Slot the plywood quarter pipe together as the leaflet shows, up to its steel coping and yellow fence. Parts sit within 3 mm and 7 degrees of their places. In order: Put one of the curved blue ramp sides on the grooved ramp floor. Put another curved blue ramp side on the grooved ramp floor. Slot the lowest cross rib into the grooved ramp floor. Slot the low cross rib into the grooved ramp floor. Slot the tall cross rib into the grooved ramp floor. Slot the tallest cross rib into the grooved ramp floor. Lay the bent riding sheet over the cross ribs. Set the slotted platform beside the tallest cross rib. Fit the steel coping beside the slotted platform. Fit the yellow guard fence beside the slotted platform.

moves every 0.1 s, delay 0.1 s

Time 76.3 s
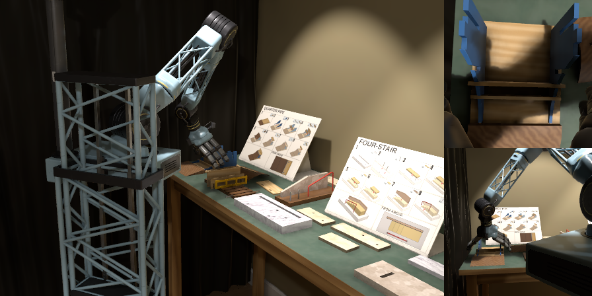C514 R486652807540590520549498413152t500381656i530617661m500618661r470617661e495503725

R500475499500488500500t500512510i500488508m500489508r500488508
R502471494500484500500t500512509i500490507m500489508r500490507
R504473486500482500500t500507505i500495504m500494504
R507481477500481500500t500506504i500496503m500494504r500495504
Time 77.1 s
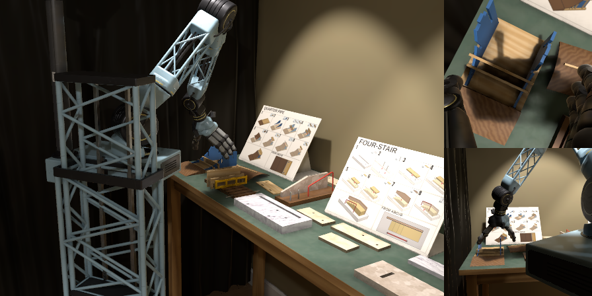C514 R490637794529589535581497442152t500398670i530601672m500601672r470602672e494486700

R511501457500481500500t500501501i500498501m500498501r500496502
R512501458500481501500m500499501r500499501
R513501459500481501500t500501501i500501500m500501500r500499501e506493457
R512500458501481501500t500503502i500499501m500499501r500498501e506494456
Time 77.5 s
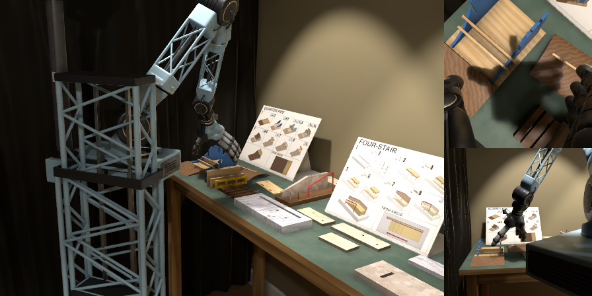C514 R495637777518589543594496467152t500399671i530599672m500599673r470598674e494480683

R512500458501481501500t500501500r500499500e503494458
R512500458500481501500e500495461
R512500459500481501500t500499499r500501499e497496464
R512500460501481501500e495495468
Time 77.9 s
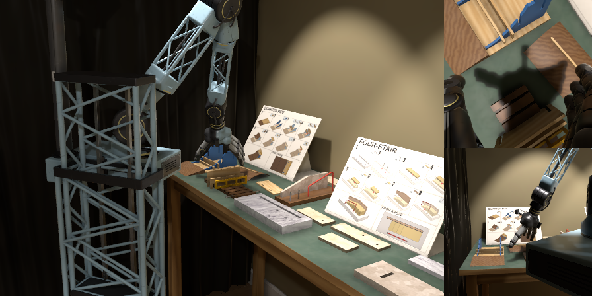C514 R499637759506588546600496494152t500401672i530599673m500599673r470597674e496478665

R512500460501481500500t500499500e494496473
R513501457500479500500e495496474
R513501456500480501500e496498477
R511503465501482501500e500501484
